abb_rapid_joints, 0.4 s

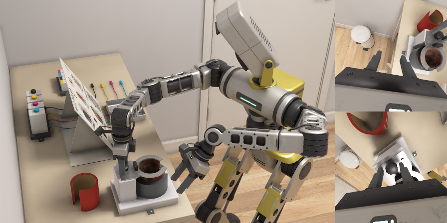R joints 89 17 -69 53 -104 105 82, 583 -154 158, 0 0 -100, -75 -66 0, 44. L joints -62 147 69 101 -92 55 45, 541 74 206, 52 -26 -82, -44 -90 0, 52. Torso joints 320. Base. Camera 1419 961 1355, -56 -60 -57, -73 68 1
T_ROB_R: MoveAbsJ [88.7,17.1,-69.2,52.9,-103.8,105.3,82.0], vmax, fine, tool0;
T_ROB_R: g_MoveTo 43.9;
T_ROB_L: MoveAbsJ [-61.9,146.6,69.5,100.9,-92.1,54.6,44.7], vmax, fine, tool0;
T_ROB_L: g_MoveTo 51.9;
Set_torso [320.0];
Set_base [0.0,0.0,0.0];

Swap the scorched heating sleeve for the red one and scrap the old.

T_ROB_R: MoveAbsJ [88.8,16.8,-69.3,52.3,-103.8,105.5,81.8], vmax, fine, tool0;
T_ROB_R: g_MoveTo 0.0;
T_ROB_L: MoveAbsJ [-62.0,146.6,69.4,100.8,-92.0,54.5,44.6], vmax, fine, tool0;
Set_base [0.0,0.1,0.0];
